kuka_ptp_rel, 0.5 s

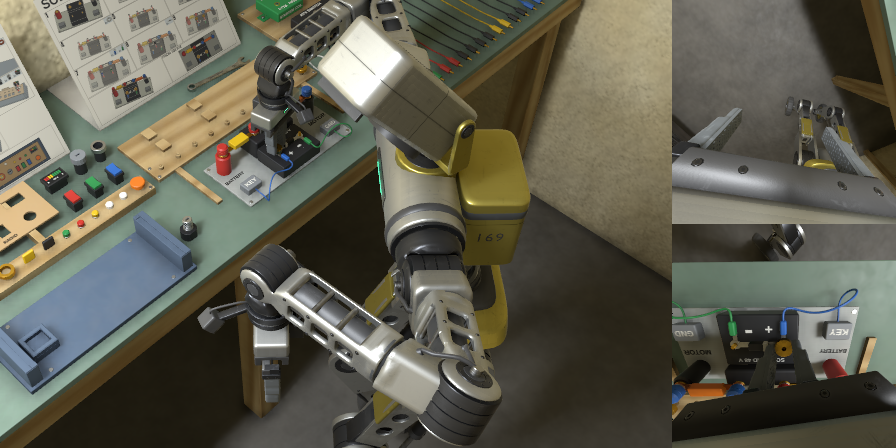R joints 22 88 -29 136 -96 87 -100, 285 -322 927, 0 0 -100, 54 84 0, 22. L joints 1 115 23 126 -57 93 -138, 292 312 1115, 0 0 -100, 0 -100 0, 110. Torso joints 413. Base. Camera 277 1031 2279, -6 -64 -76, -100 5 4

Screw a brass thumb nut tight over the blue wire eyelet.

R: PTP_REL {A1 -0.64, A2 0.50, A3 0.39, A4 0.22, A5 0.17, A6 -0.65, A7 59.26}
R: GRIP(0.0)
L: PTP_REL {A1 0.05, A2 -0.04, A3 -0.02, A4 0.03, A5 -0.01, A6 0.03, A7 0.01}
